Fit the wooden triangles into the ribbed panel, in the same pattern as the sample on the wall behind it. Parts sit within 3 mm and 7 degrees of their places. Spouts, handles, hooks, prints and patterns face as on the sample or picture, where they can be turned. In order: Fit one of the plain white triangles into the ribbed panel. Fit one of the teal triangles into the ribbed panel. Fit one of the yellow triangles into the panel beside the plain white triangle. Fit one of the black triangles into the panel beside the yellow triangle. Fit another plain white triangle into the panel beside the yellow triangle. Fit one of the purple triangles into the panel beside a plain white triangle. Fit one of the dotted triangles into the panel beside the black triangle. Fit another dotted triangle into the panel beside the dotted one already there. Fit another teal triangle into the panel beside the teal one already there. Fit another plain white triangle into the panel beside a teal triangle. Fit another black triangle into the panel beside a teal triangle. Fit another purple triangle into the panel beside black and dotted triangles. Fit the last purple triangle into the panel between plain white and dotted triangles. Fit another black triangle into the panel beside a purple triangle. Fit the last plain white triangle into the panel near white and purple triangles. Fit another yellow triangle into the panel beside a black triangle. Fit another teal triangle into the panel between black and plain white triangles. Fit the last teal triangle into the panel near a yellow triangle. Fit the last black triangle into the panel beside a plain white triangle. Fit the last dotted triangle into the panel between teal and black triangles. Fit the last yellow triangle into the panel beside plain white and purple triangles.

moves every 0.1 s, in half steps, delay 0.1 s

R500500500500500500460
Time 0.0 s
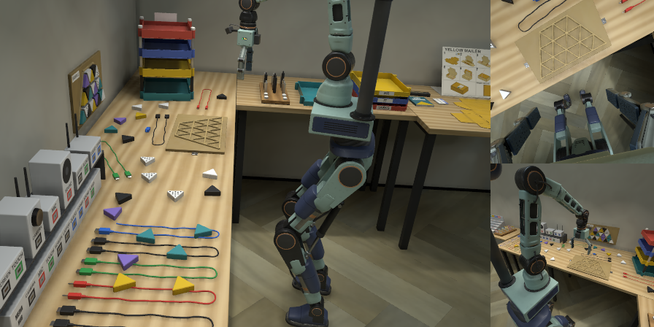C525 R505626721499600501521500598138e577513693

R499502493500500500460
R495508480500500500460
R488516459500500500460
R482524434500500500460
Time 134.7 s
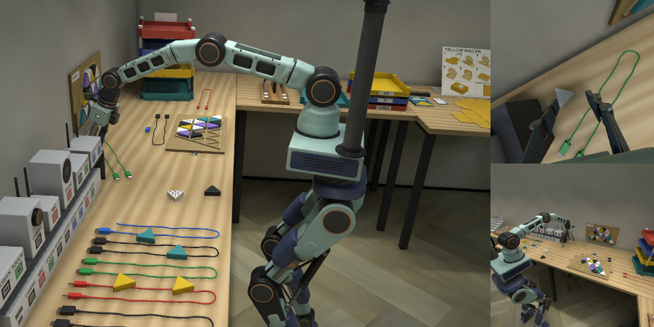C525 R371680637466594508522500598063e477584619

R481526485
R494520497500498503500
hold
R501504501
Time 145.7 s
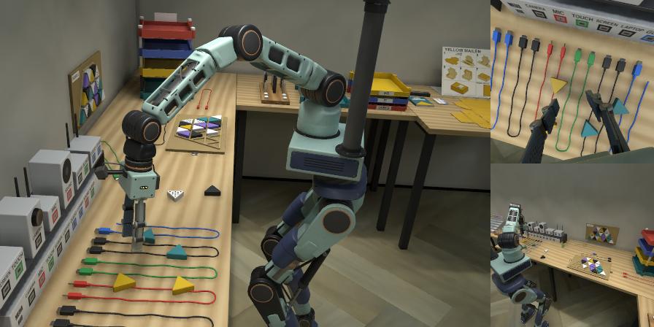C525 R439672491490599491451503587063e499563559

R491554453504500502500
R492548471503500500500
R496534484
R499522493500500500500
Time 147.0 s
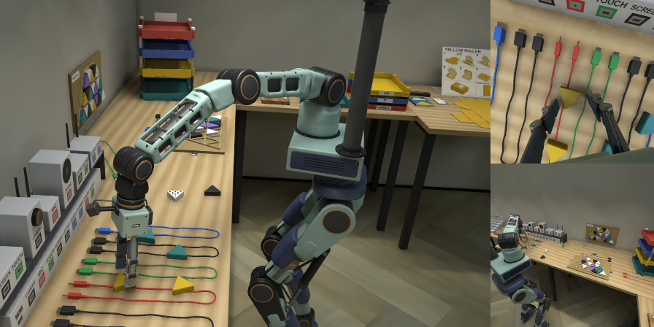C525 R437687481490599495452499587063e499588547

R499512501
hold
hold
R500500500500502500479
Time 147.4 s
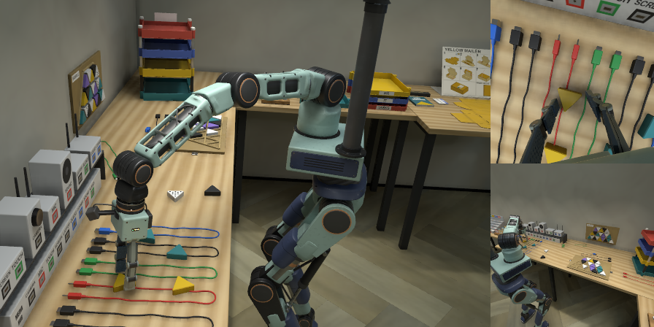C525 R437689481489599495452499587064e499590547

hold
R500500500500500500500
hold
R500500500
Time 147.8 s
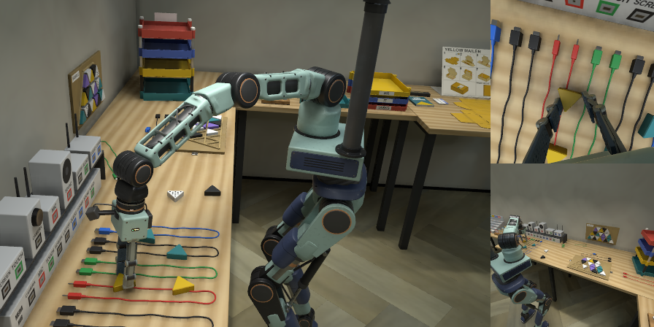C525 R437689481489599495452499588047e499590547

hold
R500498500500500500495
R500486500
R501470504
R502450520500502500500
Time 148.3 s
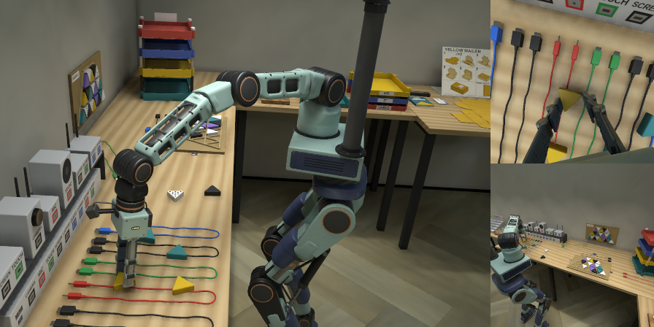C525 R437687481489599495452499588046e499589547

R506438541500506500500
R509448571500510500500
R513468598501512499500
R515484609500512497500
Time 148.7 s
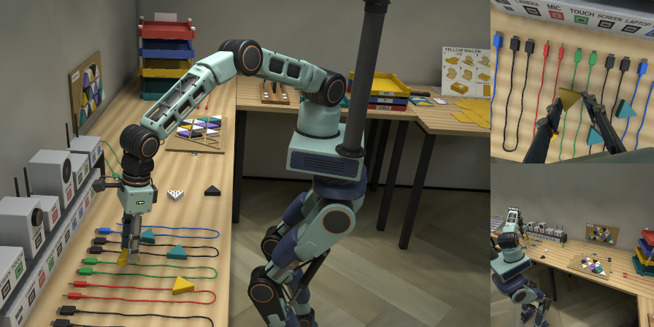C525 R438676493488599495457499590046e499571553

R515494612500514497500
R515500609501514499500e501442557
R515500609501514499500
R515500612501514499500
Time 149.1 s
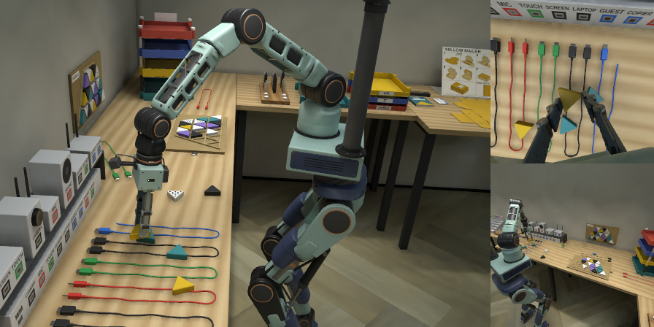C525 R441675517488599496466500594046e500554567

R515500609501516499500
R515500609503516497500
R514500611503514497500
R514500611501514499500
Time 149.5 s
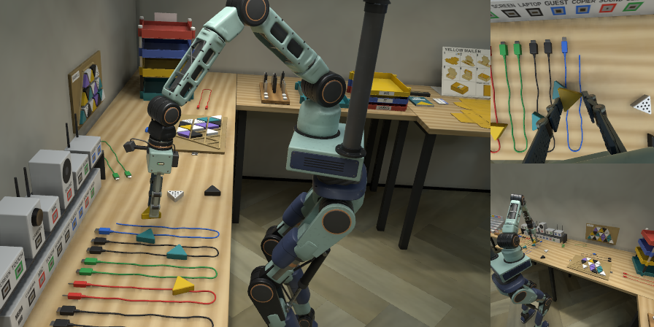C525 R445675545488599498478500598046e503542581

R514500611500514500500
R515500609500514500500
R515500609501514499500
R514498608501514499500
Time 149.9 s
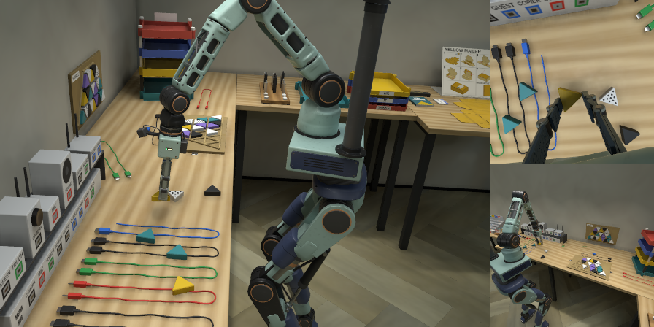C525 R448675569488599499489500599046e505536592

R514500608501514499500
R514500611501514499500
R513500609500514500500
R514500608500514500500
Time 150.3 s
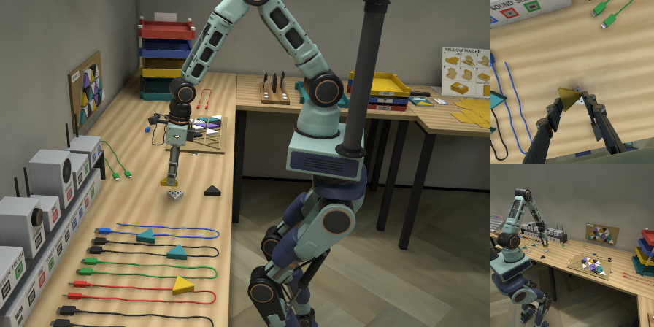C525 R451675591488599500499500600046e506533601

R514500608503516500500
R513498609503516500500
R513500609500514500500
R514500608500514500500
